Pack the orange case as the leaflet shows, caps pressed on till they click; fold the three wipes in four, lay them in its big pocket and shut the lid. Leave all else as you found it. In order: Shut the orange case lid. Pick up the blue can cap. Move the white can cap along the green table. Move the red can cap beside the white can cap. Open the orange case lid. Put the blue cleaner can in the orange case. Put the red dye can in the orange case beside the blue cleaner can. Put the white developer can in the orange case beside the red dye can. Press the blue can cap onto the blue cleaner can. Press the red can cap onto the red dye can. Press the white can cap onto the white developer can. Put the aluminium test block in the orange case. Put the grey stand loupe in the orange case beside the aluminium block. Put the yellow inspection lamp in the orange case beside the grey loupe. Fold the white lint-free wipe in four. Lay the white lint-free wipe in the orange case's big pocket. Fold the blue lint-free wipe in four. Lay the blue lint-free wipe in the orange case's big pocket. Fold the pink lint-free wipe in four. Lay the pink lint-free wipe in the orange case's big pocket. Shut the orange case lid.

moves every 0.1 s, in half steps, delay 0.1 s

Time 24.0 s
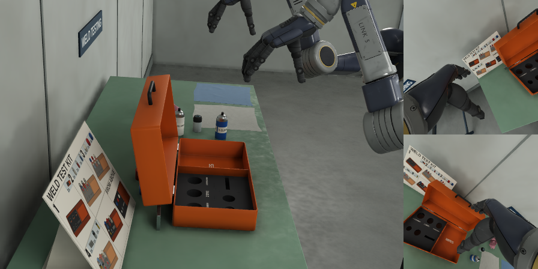C524 R526579616500600500400500500096t515488623i521606624m504606625r487607622l472604602e586592598 L543580513500600500600500500096t515512623i521394624m504394625r487393622l472396602e599591477

hold
hold
hold
R487506503500500503500t500503501i500497501m500497500r500497500l500498501e503500495
R466514500499500506500t500511501i500489501m500488500r500488500l500491504e507498489
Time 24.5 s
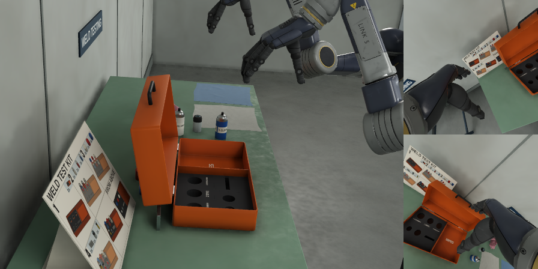C524 R525579616499600500400499500096t515488623i521605624m504606625r487606622l472604602e586592597 L543581512500600500600500500096t515512623i521394624m504394625r487393622l472396602e599591477

R448522499499500508500t500512501i500489501m500488500r500488500
R435528500500500513500t500513500i500488500m500488500r500489500
R429532502500500513500t500511500i500489500m500488500r500488500l501494503
R429530502500500513500t500511500i500489500m500488500r500488500l501489503
R430530501500500513500t500511500i500495500m500497500r500493500l501491503
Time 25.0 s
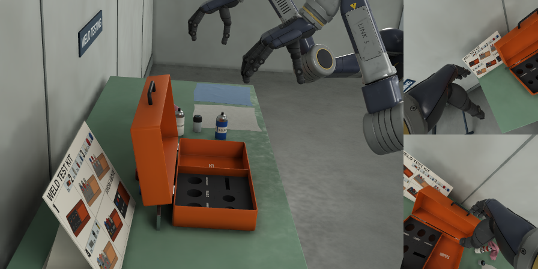C524 R508586615491600500400491499068t515505624i521588626m504588625r488589622l472594607e585595598 L543581512500600500600500500096t515512623i521394624m504394625r487393622l472396602e599591477

R432530499499500514500t500503500m500498500l500494501 L504498502
R430530501499502514500t500507500i500496500m500497500r500499500l500498500
R429530499500502513500t501516498i500490499m500493499
R430534501499500511500t500502500i500498500m500499500
R433538501497500513500t500495500m500501500
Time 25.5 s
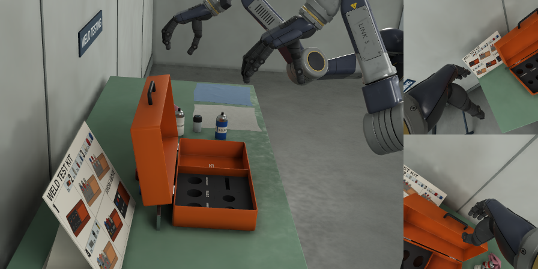C524 R488595614481598501402481500044t516521624i521578625m504581625r488583622l473585609e582598604 L543581512500600500600500500096t515512623i521394624m504394625r487393622l472396602e599591477

R442546502499500511500
R452556501499500508500t500494500
R468560503
R481558503
R491544502
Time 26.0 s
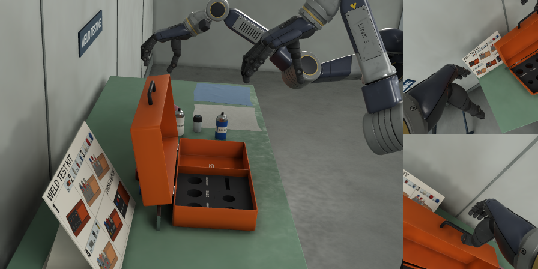C524 R474609614475597500403475500056t515512624i521582626m504583625r488583622l473585609e580603610 L543581512500600500600500500096t515512623i521394624m504394625r487393622l472396602e599591477

R497530503
R500514503
hold
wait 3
R505498503
R507498505
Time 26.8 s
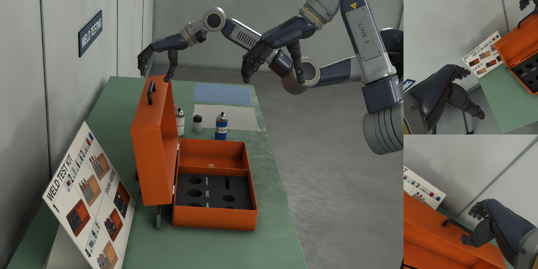C524 R472615614474597500403474500056t515512624i521582626m504583625r488583622l473585609e580608610 L543581512500600500600500500096t515512623i521394624m504394625r487393622l472396602e599591477

R505498503
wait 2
R501506502t500504500i500497500m500497500r500497500l500497500
R498516501t500512500i500488500m500488500r500488500l500489500
R497528503i500489500l500489500
R494532502501500502500t500509499i500496499m500498499r500494500l500495500
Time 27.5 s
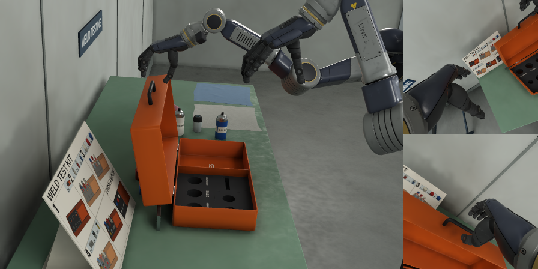C524 R472618614475597500403475500043t515518624i521575626m504576625r488576622l473578609e580610610 L543581512500600500600500500096t515512623i521394624m504394625r487393622l472396602e599591477

R494532502t499500500i500498500m500498500r500497500l500499500
R496528501t500503500i500496500m500498500l500499500
R498520501t501514497i500489498m500493499
R501512502t500501500i500499500m500499500
R501504502m500500501
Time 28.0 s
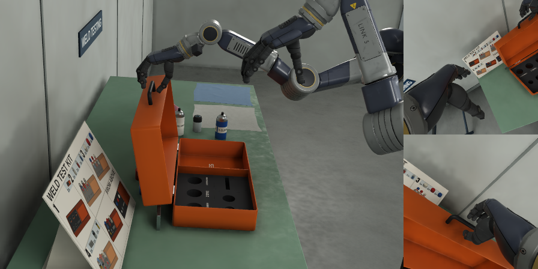C524 R470625613474597500403474500028t515526624i521568625m504571625r488571622l473574609e580613610 L543581512500600500600500500096t515512623i521394624m504394625r487393622l472396602e599591477

Rm500501501
hold
hold
Rt500504500i500496500m500495500r500495500l500496500
Ri500495500
Rt500504500i500495500m500495500r500494500l500495500
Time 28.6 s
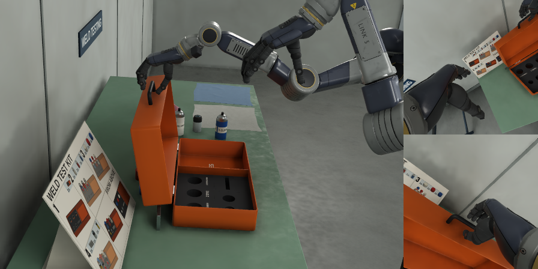C524 R470626613474597500403474500031t515524624i521569625m504570625r488570622l473573609e580613610 L543581512500600500600500500096t515512623i521394624m504394625r487393622l472396602e599591477

Rt500504500i500495500m500494500r500494500l500495500
Ri500495500m500495500r500494500l500495500
Rt500503500i500494500m500494500r500494500l500495500
Rt500503501i500494500m500494500r500494500l500495500
Rt500504500i500494500m500494500r500494500l500495500
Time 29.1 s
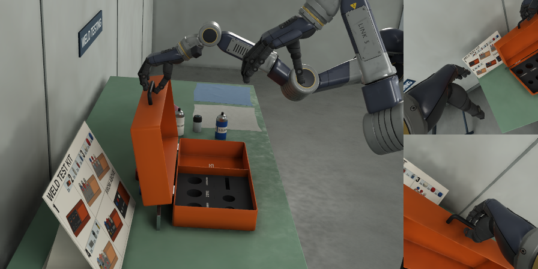C524 R470625613474597500403474500015t515530624i521560626m504560626r488560622l473564609e580613610 L543581512500600500600500500096t515512623i521394624m504394625r487393622l472396602e599591477

Rt500504500i500499499m500499499r500494500l500495500
Rt500506500i500500499m500500499r500500499l500495500
Rt500501499i500497499m500498499r500498499l500492500
Rt501508497i500492498m500495498r500496498
Rt502515494i499487496m500492497r501496498
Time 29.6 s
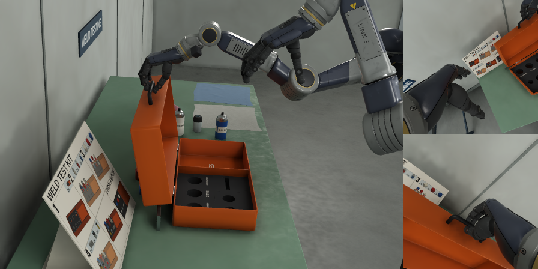C524 R470625613474597500403474500010t515534625i521559625m504559626r487558622l472556609e580613610 L543581512500600500600500500096t515512623i521394624m504394625r487393622l472396602e599591477

Rt502521492i499486495m500492497r501496498
Ri499488496
R505500503
Rr500497499
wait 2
R515498503
R528494503500500503500
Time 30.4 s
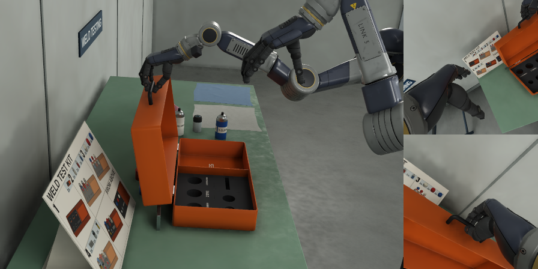C524 R470625613474597500403474500007t515535624i521556626m503557625r487557622l472552609e580614610 L543581512500600500600500500096t515512623i521394624m504394625r487393622l472396602e599591477

R539492504499500506500
R548492502e523532465
R552492503500500503500
R552494503501500504500
R551496502499502506500
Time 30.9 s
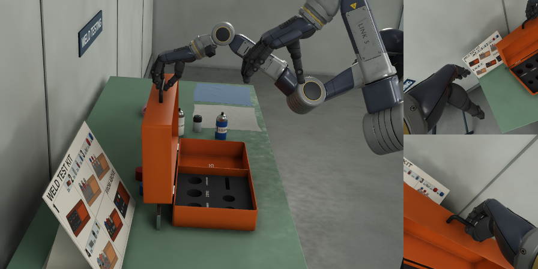C524 R479623613470595500405470499007t515535624i521556626m503557625r487556622l472552609e585621602 L543581512500600500600500500096t515512623i521394624m504394625r487393622l472396602e599591477

R551498502498502504500
R551498502500500503500
R551500502500500503500
R551502502500500503500
R551504502500500503500e527526483
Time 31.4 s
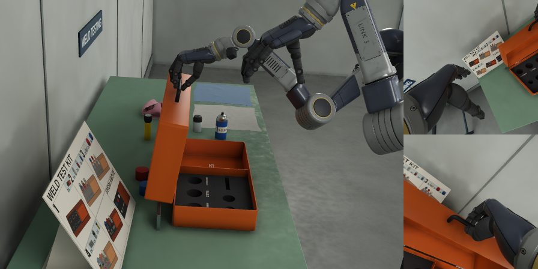C524 R492622613465594500406465500007t515534624i521556626m503556625r487556621l472552609e592631596 L543581512500600500600500500096t515512623i521394624m504394625r487393622l472396602e599591477

R549504503501500504500e527526483
R549506503499500506500
R549508503498500504500
R549510503498500504500
R549510503500500503500r500499500
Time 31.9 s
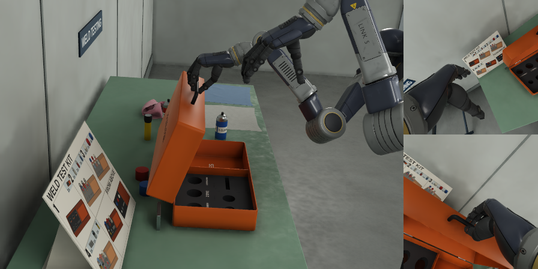C524 R505623613460592500408460500007t515534624i521555625m503556625r487556621l472552609e600639592 L543581512500600500600500500096t515512623i521394624m504394625r487393622l472396602e599591477

R549512503500500503500
R547512503499500506500
R547514503499500506500
R547514503498500504500e536528496
R547516503498500504500
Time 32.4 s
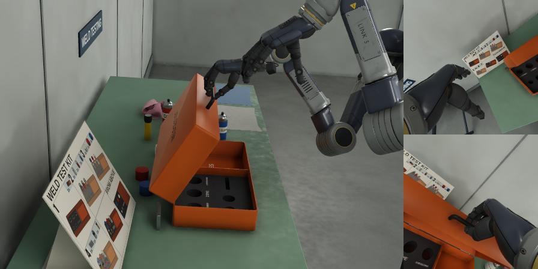C524 R517627613455589500411455499007t515534624i521555625m503556625r487556621l472552609e610649592 L543581512500600500600500500096t515512623i521394624m504394625r487393622l472396602e599591477

R547518503501500504500
R547520503501502504500
R545520501498502504500
R544522503498500504500
R544522503498500504500m501495498r501498499
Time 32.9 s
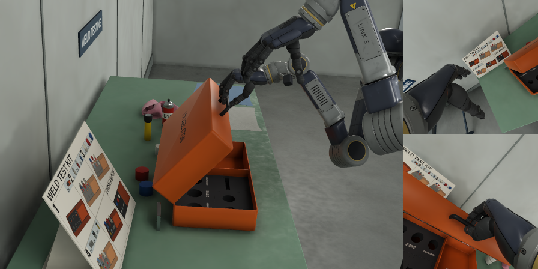C524 R529633613451587501413451500007t515534624i521555625m503556625r487556621l472552609e622660594 L543581512500600500600500500096t515512623i521394624m504394625r487393622l472396602e599591477

R544524503499500506500
R543526501
R541526502500500503500
R541528502499500506500
R540528501499500506500
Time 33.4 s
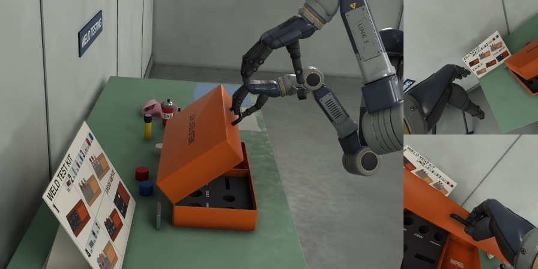C524 R539641614447585500415447500006t515534624i521555625m504555625r488556621l472552609e636670604 L543581512500600500600500500096t515512623i521394624m504394625r487393622l472396602e599591477

R535526502498500504500
R530522501
R524518501500500503500t501521492r500499500
R520512502
hold
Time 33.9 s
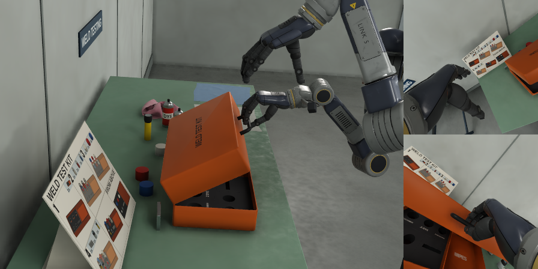C524 R546649614443582500418443499007t515534624i521555625m504556625r488556621l472552609e650678622 L543581512500600500600500500096t515512623i521394624m504394625r487393622l472396602e599591477

hold
hold
R510502502
R515510503498500501500
R523518502500500503500
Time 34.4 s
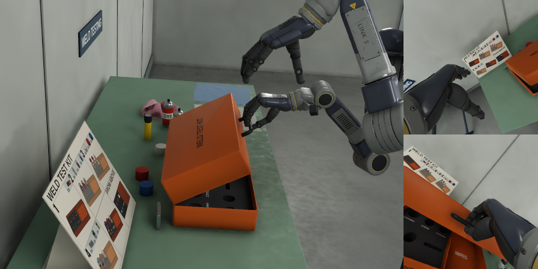C524 R547650614443582500418443499007t515534624i521555625m504556625r488556622l472552609e652678626 L543581512500600500600500500096t515512623i521394624m504394625r487393622l472396602e599591477

R525522502500500503500
R525524502498500504500
R524528501498502504500e516486594
R523528502500502503500
R523528502500500503500
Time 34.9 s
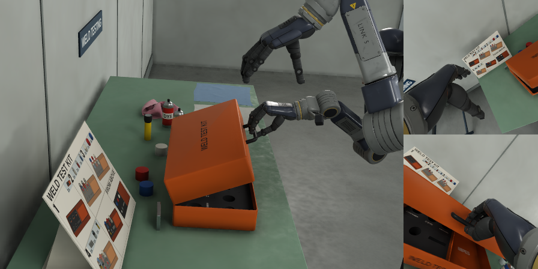C524 R552657614440580500420440500007t515534624i521555626m504556625r488556622l472552609e657677650 L543581512500600500600500500096t515512623i521394624m504394625r487393622l472396602e599591477

R523530502500500503500
R521530501500500503500
R520530502500500503500i499488495m500495498
R520530502500500503500
R517532502500502503500
